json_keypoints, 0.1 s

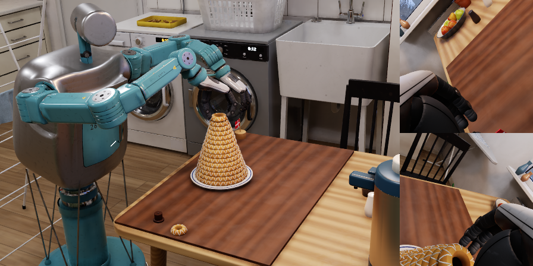R 587 88 237, 2 2 -100, 76 65 3, 44, tips 15 16 124, 21 75 125, 3 75 125. L 497 386 136, 1 5 -100, -100 -3 -1, 16, tips 15 -31 124, 21 -61 125, 4 -63 125. Base. Camera 1425 -1375 881, -49 78 -39, 86 51 -5
{"right": {"points": [584.8, 85.6, 356.5, 563.1, 67.0, 235.7, 611.6, 108.4, 237.5], "thumb": [15.2, 15.8, 124.3], "index": [21.2, 74.7, 125.2], "middle": [3.5, 74.5, 125.2]}, "left": {"points": [496.2, 380.8, 255.9, 479.0, 385.7, 135.9, 514.7, 386.7, 136.1], "thumb": [15.4, -31.2, 124.0], "index": [21.2, -61.1, 124.8], "middle": [3.7, -62.8, 125.1]}, "base": [0.0, 0.0, 0.000]}

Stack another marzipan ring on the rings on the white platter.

{"right": {"points": [584.9, 83.4, 369.9, 561.7, 63.4, 249.0, 613.3, 107.5, 250.9], "thumb": [15.2, 13.4, 124.3], "index": [21.2, 78.3, 125.1], "middle": [3.4, 78.5, 125.1]}, "left": {"points": [496.2, 380.8, 255.9, 476.9, 385.6, 135.8, 516.7, 386.7, 136.1], "thumb": [15.3, -29.3, 124.4], "index": [21.3, -64.3, 125.3], "middle": [4.2, -64.0, 125.4]}, "base": [0.2, 0.1, 0.000]}
